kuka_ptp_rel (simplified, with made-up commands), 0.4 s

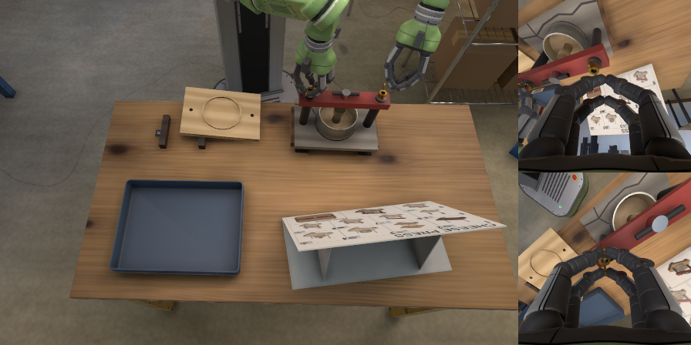R joints -27 11 57 49 114 156 100, 523 25 1040, 0 0 -100, 76 64 0, 0, tips 18 -7 147, 18 7 147, -18 8 147, -18 -7 146. L joints 14 -3 58 70 153 133 -1, 584 227 1069, 37 -29 -89, 61 79 0, 0, tips 18 7 146, 18 -6 146, -18 -6 146, -18 7 146. Torso joints 802. Base. Camera 1070 -230 1790, -41 8 -91, 23 97 -2

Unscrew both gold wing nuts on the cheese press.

R: PTP_REL {A1 0.01, A2 -0.18, A3 1.76, A4 -2.19, A5 0.80, A6 -0.93, A7 -8.78}
L: PTP_REL {A1 -3.99, A2 2.69, A3 3.76, A4 -8.25, A5 -11.79, A6 6.94, A7 -4.99}
L: GRIP(21.4)
L: SET_thumb({thumb_x 0.0, thumb_y 11.7, thumb_z 1.7})
L: SET_index({index_x 0.0, index_y -16.6, index_z 2.6})
L: SET_middle({middle_x 0.0, middle_y -15.8, middle_z 2.3})
L: SET_ring({ring_x 0.0, ring_y 17.1, ring_z 2.6})
SET_torso({t1 3.8})
